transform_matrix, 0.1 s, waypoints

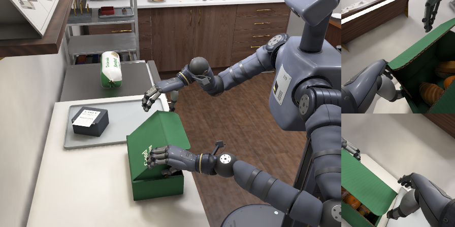R 566 44 196, 35 22 -91, 83 39 41, 88, tips 15 -4 124, 21 99 126, 4 98 125, -13 99 122, -28 99 105. L 554 278 134, 69 -16 -71, -69 16 -71, 46, tips 14 -18 124, 21 -80 126, 4 -77 125, -12 -75 122, -28 -77 109. Base. Camera 498 1046 833, 2 -84 -54, -100 -3 1
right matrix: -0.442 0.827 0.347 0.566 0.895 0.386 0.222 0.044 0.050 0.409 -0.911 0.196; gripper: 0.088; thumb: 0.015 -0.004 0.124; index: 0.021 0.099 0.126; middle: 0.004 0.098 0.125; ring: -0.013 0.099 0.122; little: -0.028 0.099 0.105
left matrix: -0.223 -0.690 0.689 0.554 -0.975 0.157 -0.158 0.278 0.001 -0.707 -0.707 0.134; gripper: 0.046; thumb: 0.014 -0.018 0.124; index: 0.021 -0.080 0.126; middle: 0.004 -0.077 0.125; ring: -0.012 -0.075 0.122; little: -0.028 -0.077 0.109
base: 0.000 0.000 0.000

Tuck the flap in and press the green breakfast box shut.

right matrix: -0.273 0.960 0.058 0.545 0.962 0.270 0.044 0.094 0.026 0.068 -0.997 0.196; thumb: 0.015 -0.005 0.124; index: 0.021 0.098 0.125; middle: 0.004 0.099 0.125; little: -0.028 0.098 0.105
left matrix: -0.223 -0.691 0.688 0.554 -0.975 0.157 -0.158 0.277 0.001 -0.706 -0.708 0.132; gripper: 0.027; thumb: 0.016 -0.028 0.123; index: 0.021 -0.072 0.124; middle: 0.004 -0.073 0.124; ring: -0.012 -0.070 0.122; little: -0.028 -0.073 0.109
